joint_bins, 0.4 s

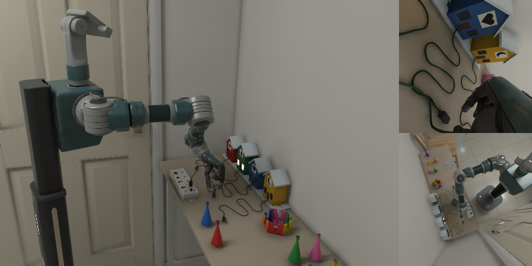R joints 91 18 -131 85 -112 92 -77, 528 -186 51, -38 -44 -82, 76 -65 0, 13, tips 15 27 124, 15 67 126, 7 43 74, -10 40 66, -22 39 60. Torso joints 712. Base. Camera -304 -1276 829, 53 77 -37, 83 -56 3

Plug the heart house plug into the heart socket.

109 125 136 111 117 128 125 32 128 128 128 128 128 128 128 128 128 128 128 128 128 128 128 128 128 128 128
